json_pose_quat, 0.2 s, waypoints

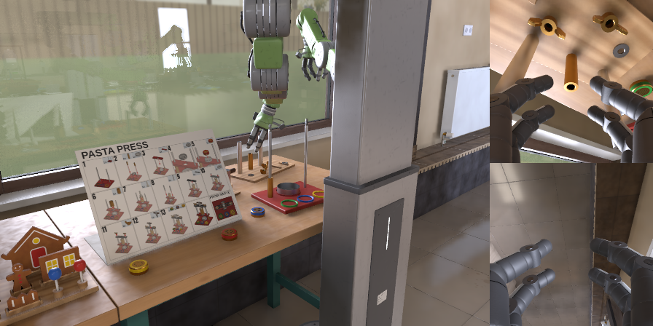R 533 -512 378, -2 -27 -96, 100 -8 0, 39, tips 18 -28 147, 18 27 147, -18 27 146, -18 -27 146. L 540 -141 115, 29 24 -93, -63 78 0, 38, tips 19 27 147, 18 -27 147, -18 -27 146, -18 27 146. Base. Camera -673 883 509, 75 -60 -28, -63 -78 -2
{"right": {"position": [0.533, -0.512, 0.378], "rotation": [0.092, 0.729, 0.671, -0.099], "gripper": 0.039, "thumb": [0.018, -0.028, 0.147], "index": [0.018, 0.027, 0.147], "middle": [-0.018, 0.027, 0.146], "ring": [-0.018, -0.027, 0.146]}, "left": {"position": [0.540, -0.141, 0.115], "rotation": [0.182, -0.328, 0.925, 0.065], "gripper": 0.038, "thumb": [0.019, 0.027, 0.147], "index": [0.018, -0.027, 0.147], "middle": [-0.018, -0.027, 0.146], "ring": [-0.018, 0.027, 0.146]}, "base": [0.000, 0.000, 0.000]}

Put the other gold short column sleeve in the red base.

{"right": {"thumb": [0.018, -0.027, 0.147], "middle": [-0.018, 0.027, 0.147], "ring": [-0.018, -0.027, 0.147]}, "left": {"position": [0.539, -0.141, 0.105], "middle": [-0.018, -0.027, 0.147], "ring": [-0.018, 0.027, 0.147]}}
